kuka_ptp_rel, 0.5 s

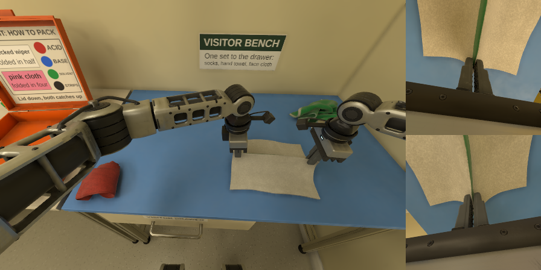R joints 71 70 -88 104 79 -76 -48, 405 -347 857, 1 0 -100, 99 -11 1, 4. L joints 71 -3 -85 69 74 -80 -25, 434 -116 858, -1 -16 -99, -99 12 -1, 5. Torso joints 422. Base. Head 0 48. Camera 119 0 1293, 67 0 -74, 0 -100 0

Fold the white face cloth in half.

R: PTP_REL {A1 5.02, A2 11.00, A3 5.85, A4 15.77, A5 -0.25, A6 -6.34, A7 15.73}
R: GRIP(0.0)
L: PTP_REL {A1 7.18, A2 -1.59, A3 4.07, A4 2.25, A5 1.07, A6 -3.49, A7 -8.50}
L: GRIP(6.7)
